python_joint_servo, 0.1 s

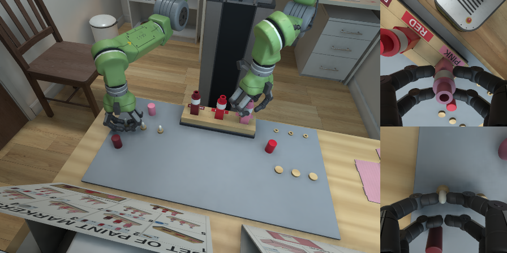R joints 15 7 4 84 146 111 23, 487 -298 759, 8 2 -100, -27 96 -1, 7, tips 18 -12 130, 18 10 131, -18 8 129, -18 -9 129. L joints -20 -17 28 98 125 141 96, 381 85 839, 0 0 -100, -65 76 0, 23, tips 19 19 131, 18 -19 131, -18 -19 131, -18 19 131. Torso joints 755. Base. Camera 913 -11 1326, -65 -11 -76, -21 98 4
right.servo_j([0.265, 0.128, 0.078, 1.462, 2.548, 1.939, 0.410])
right.gripper.move(0.007)
right.move_thumb(0.018, -0.012, 0.130)
right.move_index(0.018, 0.010, 0.131)
right.move_middle(-0.018, 0.008, 0.129)
right.move_ring(-0.018, -0.009, 0.129)
left.servo_j([-0.356, -0.292, 0.493, 1.714, 2.184, 2.467, 1.674])
left.gripper.move(0.023)
left.move_thumb(0.019, 0.019, 0.131)
left.move_index(0.018, -0.019, 0.131)
left.move_middle(-0.018, -0.019, 0.131)
left.move_ring(-0.018, 0.019, 0.131)
torso.move(0.755)
base.move(0.000, 0.000, 0.000)

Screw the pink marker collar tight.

right.gripper.move(0.003)
right.move_thumb(0.018, -0.011, 0.130)
right.move_index(0.018, 0.008, 0.130)
right.move_middle(-0.018, 0.008, 0.130)
left.servo_j([-0.358, -0.248, 0.410, 1.769, 2.156, 2.501, 2.193])
left.gripper.move(0.022)
left.move_thumb(0.019, 0.018, 0.131)
